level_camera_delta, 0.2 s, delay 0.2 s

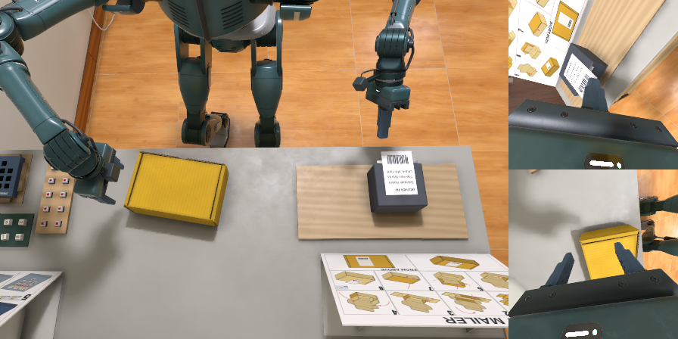R -364 823 248, 0 100 1, 13 -1 99, 76. L 277 852 376, 1 70 -71, -27 69 68, 0. Base. Camera 985, -4 95 32, 100 4 0

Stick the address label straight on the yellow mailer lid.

R500500500500500500500 L541525510476519476500
